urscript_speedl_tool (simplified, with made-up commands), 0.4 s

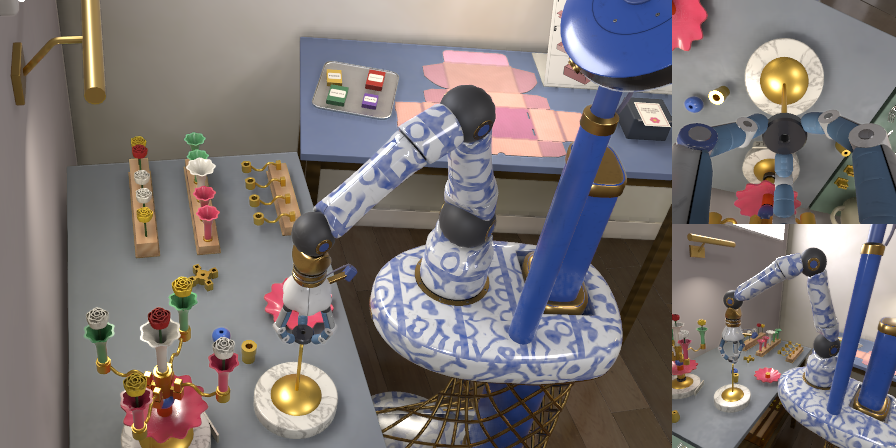R 61 1265 1074, 0 100 0, 5 0 -100, 35, tips 0 -25 146, 23 13 146, -22 13 146. Base. Camera 1489, 7 68 73, 100 -10 0

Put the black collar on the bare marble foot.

speedl(in_tool([-0.001, 0.002, 0.016, 0.00, 0.00, 0.00]), a=5)
rq_move(218)
set_thumb([0.000, 0.000, 0.000])
set_index([0.000, 0.000, 0.000])
set_middle([0.000, 0.000, 0.000])
set_base([0.000, 0.000, 0.000])
